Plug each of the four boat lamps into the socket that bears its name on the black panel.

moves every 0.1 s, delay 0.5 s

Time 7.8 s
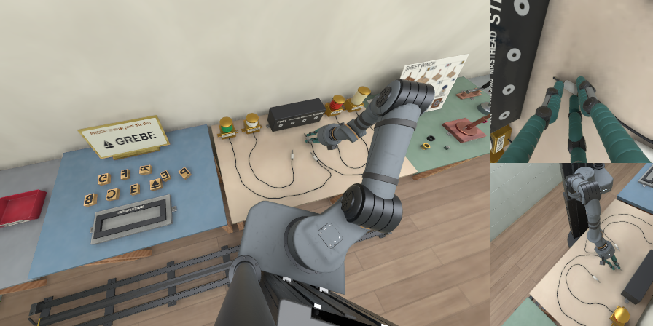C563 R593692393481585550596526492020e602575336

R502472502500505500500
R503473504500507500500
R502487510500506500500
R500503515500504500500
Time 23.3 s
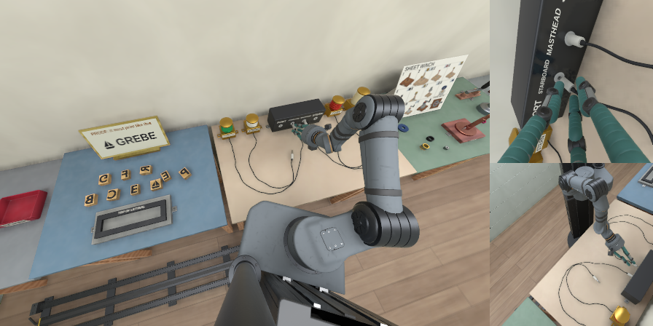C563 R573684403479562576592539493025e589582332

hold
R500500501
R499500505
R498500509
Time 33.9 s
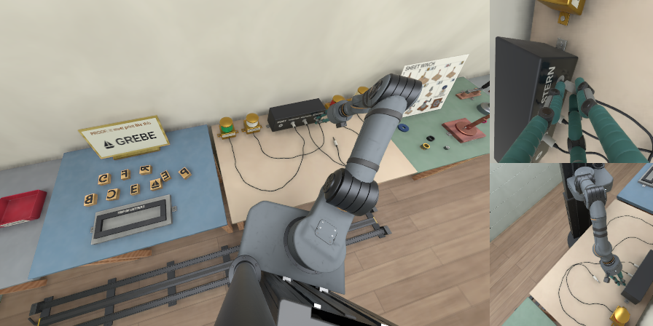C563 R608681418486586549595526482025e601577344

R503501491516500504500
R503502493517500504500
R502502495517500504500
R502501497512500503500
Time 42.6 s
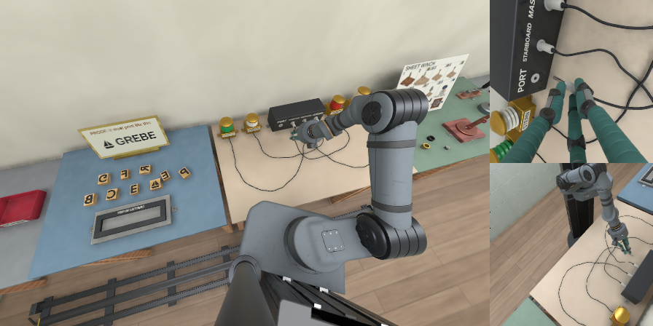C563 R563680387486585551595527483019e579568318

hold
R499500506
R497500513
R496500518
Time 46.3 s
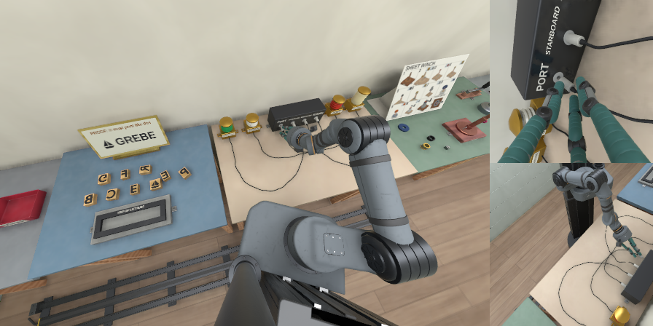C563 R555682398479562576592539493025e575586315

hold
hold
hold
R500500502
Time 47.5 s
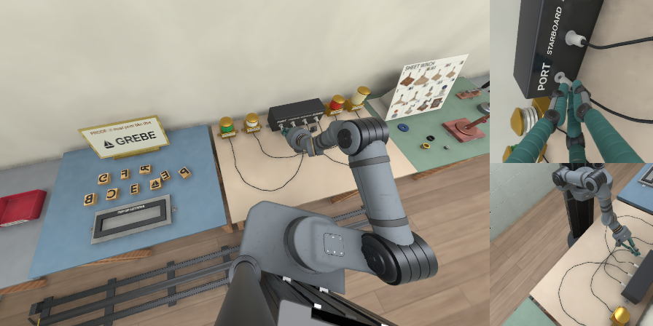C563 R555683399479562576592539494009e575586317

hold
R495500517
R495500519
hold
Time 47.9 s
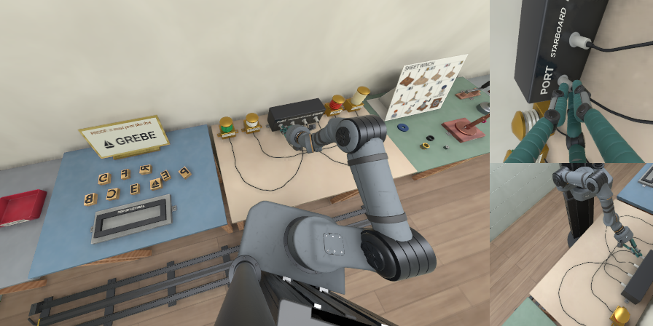C563 R554682402479563575592539493009e575586319

hold
R496501512
R498501506
R499501502
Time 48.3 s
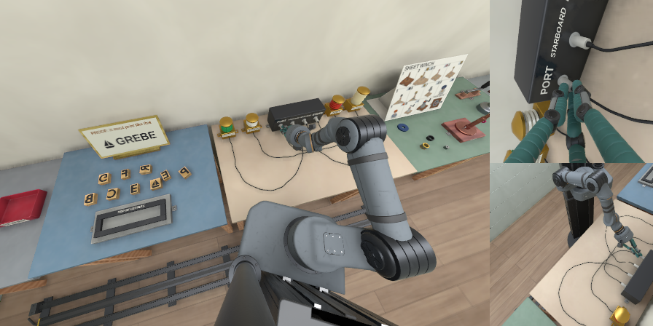C563 R554682403479563575592539493009e575586320

R500501499
R500501498
hold
hold
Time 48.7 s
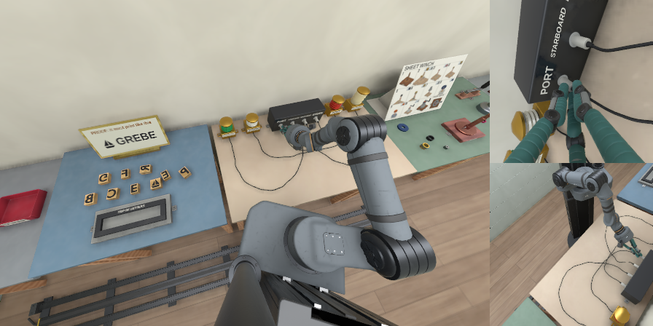C563 R554682401479562575592539493009e575586318

R500501498499500500510
hold
hold
hold
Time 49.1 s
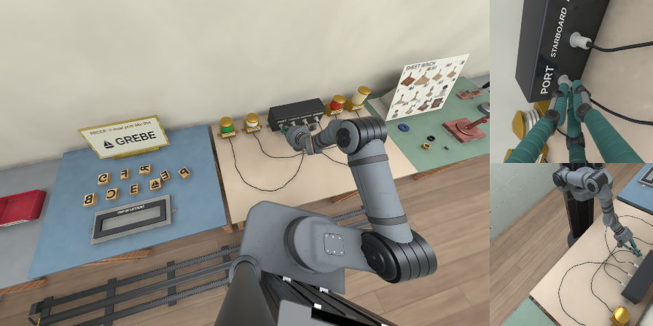C563 R554682400479561576592539494009e575586316

hold
hold
R501494496498500500504
R502487491495500499515
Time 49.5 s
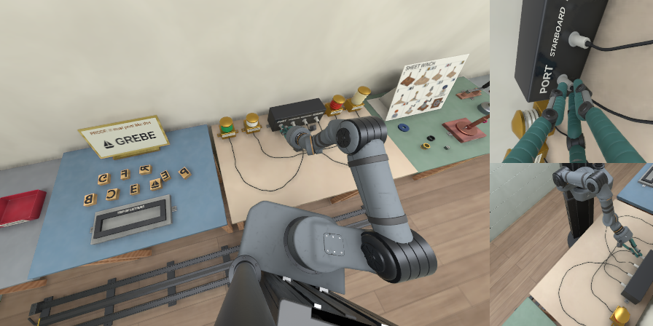C563 R554683400479561576592539494017e575586316

R504479484492500498500
R506474477490500497522
R508471473488499497500
R508472470488499497526
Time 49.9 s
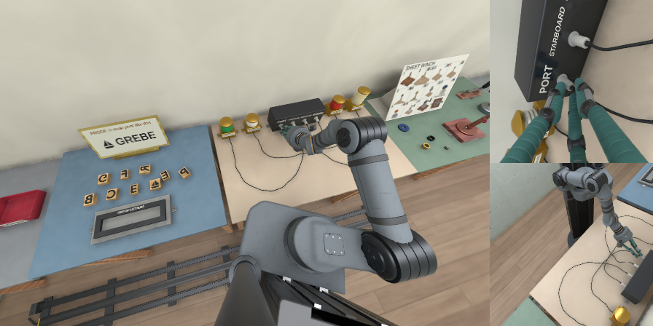C563 R554682400479562576592539493020e575586316

R509475470489500497500
R508478472490500497516
R505483479492500498500
R503490487494500499500
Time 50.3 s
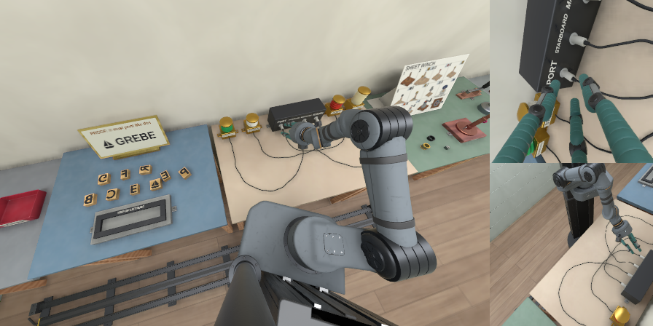C563 R556673391481571567593535489042e576573311

R501496493497500499500
hold
hold
hold
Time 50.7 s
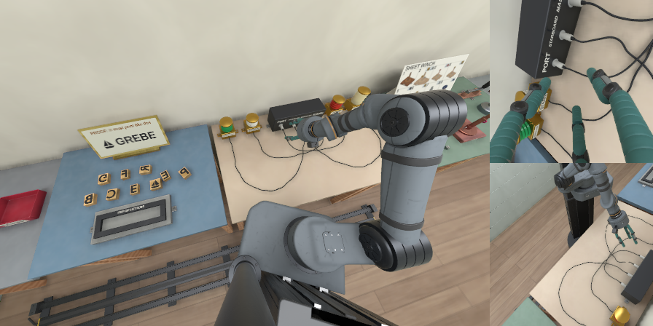C563 R560662379485581556595529484070e579557304

hold
hold
hold
hold
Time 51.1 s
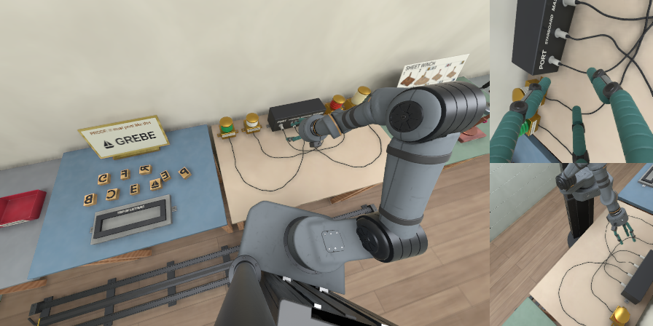C563 R561660376485584553595527483070e579552302

hold
hold
hold
hold
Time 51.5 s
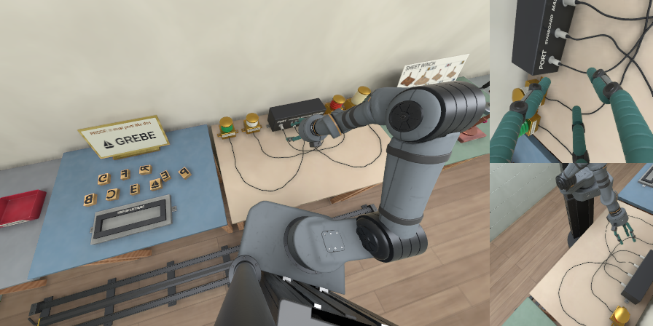C563 R561660376485584553595527483070e579552302

hold
hold
hold
hold
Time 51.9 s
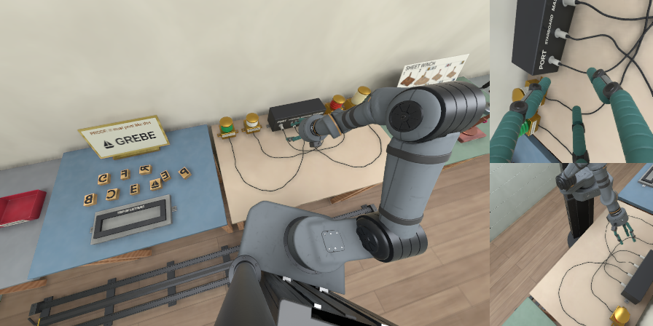C563 R561660376485584553595527483070e579552302

hold
hold
hold
hold
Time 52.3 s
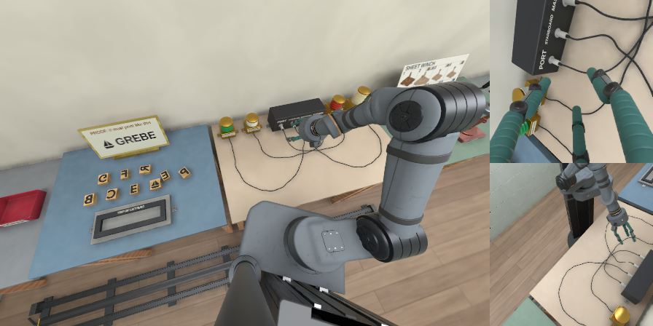C563 R561660376485584553595527483070e579552302

done
